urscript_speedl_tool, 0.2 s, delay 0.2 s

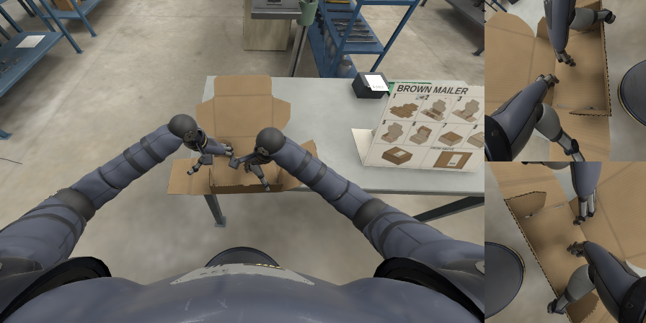R 52 599 294, 21 91 -37, -44 42 79, 96, tips 15 -18 119, 21 112 121, 4 113 122, -12 113 119, -28 110 99. L -111 587 337, -25 95 -18, -78 -31 -54, 96, tips 16 37 107, 22 -129 107, 4 -131 108, -13 -130 105, -31 -125 83. Base. Head 0 59. Camera 1440, 0 85 52, 100 0 0

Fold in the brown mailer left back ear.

speedl(in_tool([0.000, 0.000, 0.000, 0.00, 0.00, 0.00]), a=5) # right
rq_move(0) # right
set_thumb([0.000, 0.000, 0.000]) # right
set_index([0.000, 0.000, 0.000]) # right
set_middle([0.000, 0.000, 0.000]) # right
set_ring([0.000, 0.000, 0.000]) # right
set_little([0.000, 0.000, 0.000]) # right
speedl(in_tool([-0.006, -0.008, 0.003, 0.00, 0.00, -0.02]), a=5) # left
rq_move(0) # left
set_thumb([0.000, 0.000, 0.000]) # left
set_index([0.000, 0.000, 0.000]) # left
set_middle([0.000, 0.000, 0.000]) # left
set_ring([0.000, 0.000, 0.000]) # left
set_little([0.000, 0.000, 0.000]) # left
set_base([0.000, 0.000, 0.00])
set_head([0.00, 0.00])
